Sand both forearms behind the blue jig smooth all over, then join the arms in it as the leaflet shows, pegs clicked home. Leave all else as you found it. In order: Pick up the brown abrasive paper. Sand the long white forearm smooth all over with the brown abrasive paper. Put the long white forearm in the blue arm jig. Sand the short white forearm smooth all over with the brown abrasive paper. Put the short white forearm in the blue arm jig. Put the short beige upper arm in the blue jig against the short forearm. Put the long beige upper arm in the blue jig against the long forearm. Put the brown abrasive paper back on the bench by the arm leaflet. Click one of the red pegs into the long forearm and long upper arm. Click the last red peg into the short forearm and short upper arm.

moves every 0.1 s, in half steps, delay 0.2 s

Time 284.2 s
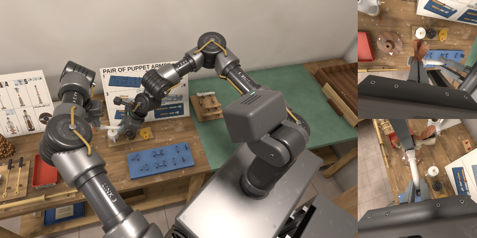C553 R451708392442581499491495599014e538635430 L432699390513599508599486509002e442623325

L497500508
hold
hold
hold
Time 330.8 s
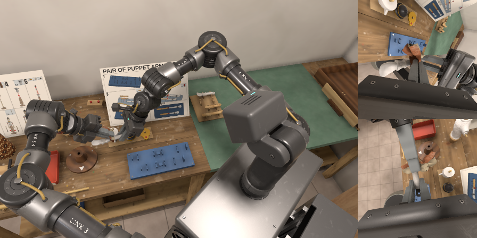C553 R455706380448583481467501594014e538633430 L449699378567570522566429524002e420643301

L493500517
L508502488
L508502485
L495502512
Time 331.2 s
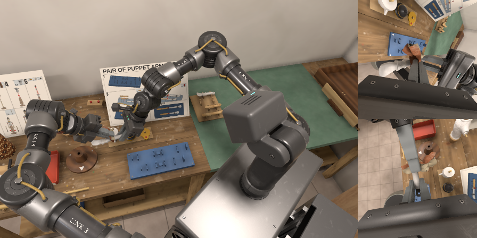C553 R455706380448583481467501594014e538633430 L449699378567570522566429524002e420643301

L493500517
L508502488
L513502475
L502502490
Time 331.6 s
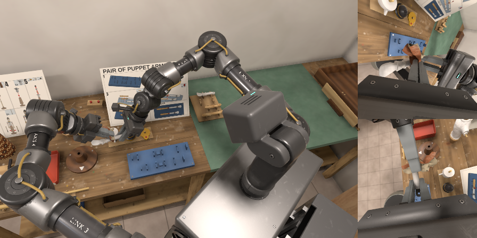C553 R455706380448583481467501594014e538633430 L449700378567570523566429524002e420643301

L495500510
hold
L502502509
hold
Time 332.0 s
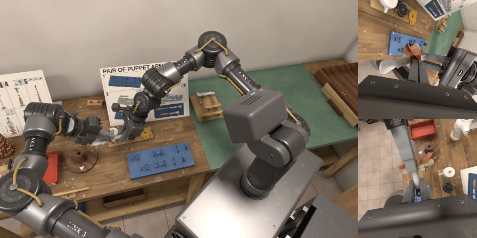C553 R455706380448584481467501594014e538633430 L449699378568570523566429524002e420644301

hold
hold
L497494505
L492486515e510478518
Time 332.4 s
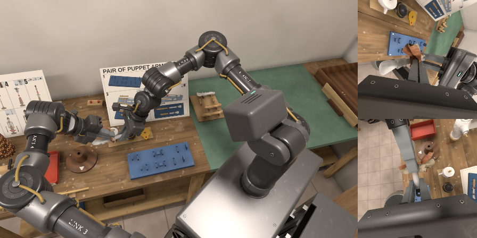C553 R455706380448583481467501594014e538633430 L449699378567570523566429524002e420644301

L483478523e519462528
L476476527e527458537
L467480526
L463486524500500503500
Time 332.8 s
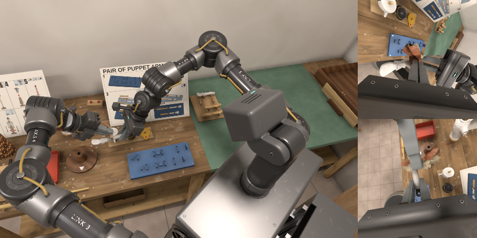C553 R455705380448583481467501594014e538633430 L446696381568570522566429524002e423638306

L462492517500500506500
R500500500 L467496511498500507500
L480498504
L493500501
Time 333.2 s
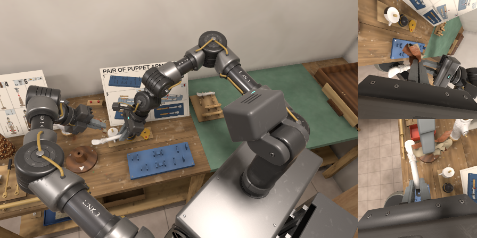C553 R455705380448583481467501594014e538633430 L439694385566572522568431524002e429633314

hold
L499500498
hold
hold
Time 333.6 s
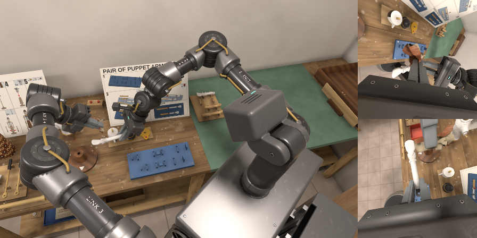C553 R455705380448583481467501594014e538633430 L438694385565572522568431525002e430633315

hold
R526504512 L476474491
R561508527 L456452486503502503500
R611514554500502500500e598504558 L453454488515510514500
R650518571e640506569 L469480498525520526500
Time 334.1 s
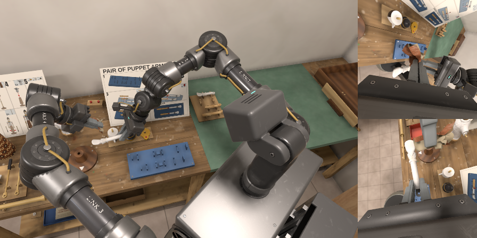C553 R457706381448583481467501594014e543634433 L434691384565572522568431525002e431629315

R676522583500502497500 L472496501536526535500
R682524583500502497500 L470496499540528540500
R683524585500504497500 L466488498537526534500
R683526582e724532514 L466482495528520526500
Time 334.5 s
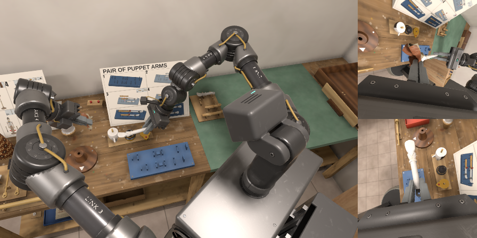C553 R486710395448583482468501595014e574637446 L428688384555579527581442503002e427625307

R684526583500502497500 L479486497515510514500
R684524586500502497500
R683526585500502497500 L501500502501500502500
R681524586502502499500
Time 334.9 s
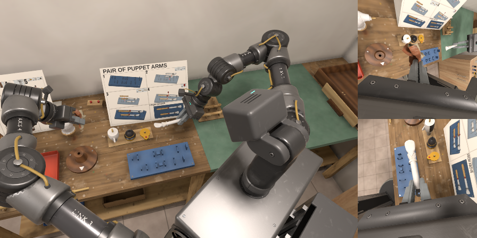C553 R522714411448584483470501595014e619644445 L422685383547581535588456485002e424623301

R680524584502504499500
R676524585e646538388
R649526598500502497500e593530418
R610530616500502497500
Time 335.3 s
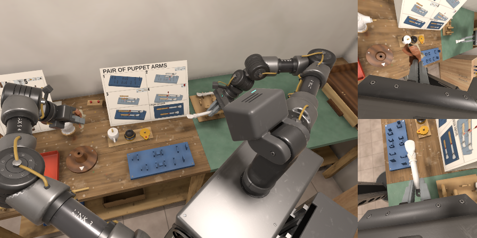C553 R557719428448584485472500596014e656651425 L422685383546581535589456485002e424623301

R550534642 L498502501
R500538664
R463542676
R451552663502502499500
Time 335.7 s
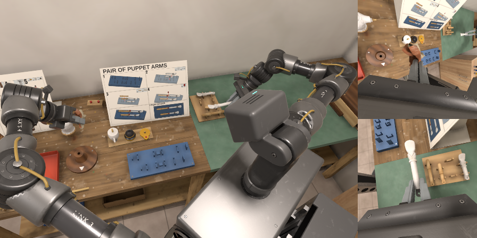C553 R575725451448584485473501596014e655652426 L423685383546581535589456485002e424623301

R463572612
R482588558
R496582520 L503498497500502500500
R500560506
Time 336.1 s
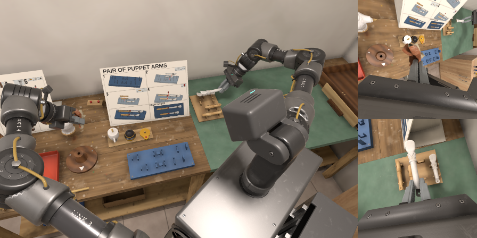C553 R567737478449585484473502596014e634652439 L422685383546581535589456485002e424623301

R500532503
L499500498
R497500500
hold
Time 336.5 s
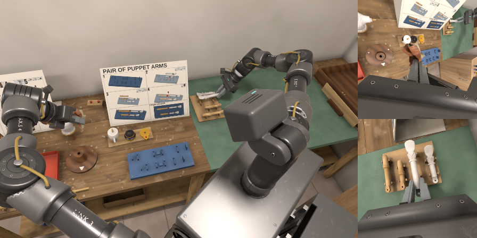C553 R568747479449585485474501597014e631655440 L423685383547581535588456484002e424623301

hold
hold
hold
R499522498
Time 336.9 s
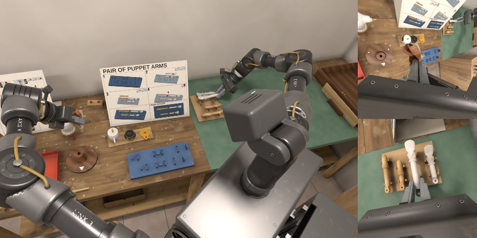C553 R567747479449585486474501597014e631655441 L422685383547581535588456484002e424623301

R499544496
R502546496
R502530499
R500516500e493500501
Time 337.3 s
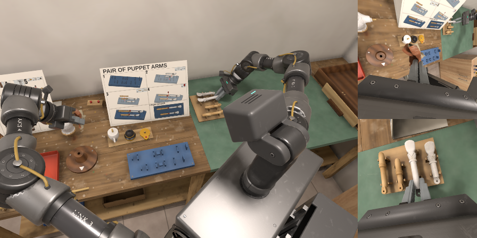C553 R567753479449585485474501597014e629658441 L422685383547581535588456484002e424623301

R500510497502500499500
hold
R502504499
hold
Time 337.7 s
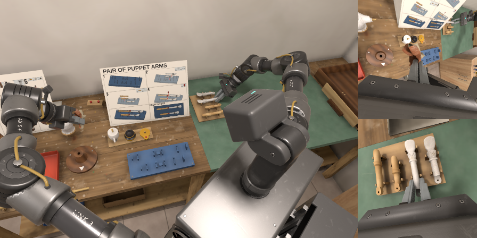C553 R567755479448584486475500597014e629658441 L422685383547581535588456484002e424623301

hold
hold
R502502499500500497512
hold
hold
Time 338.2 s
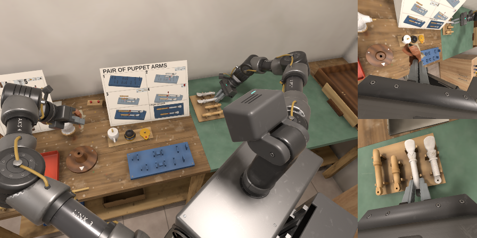C553 R567755479448584486474500597014e629658441 L422685383547581535588456484002e424623301

hold
hold
hold
R502478499503500492500
R506458500505500482500
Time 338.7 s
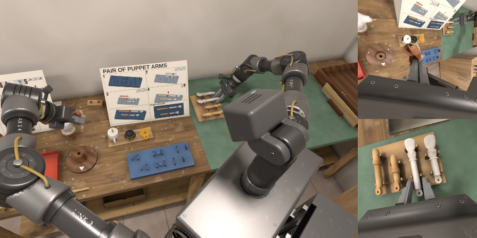C553 R567756479449585486474500597026e628658442 L422685383547581534588456484002e424623301

R510444502509500465500
R515442502512498453500
R517444504514498443500
R518452505515498441500
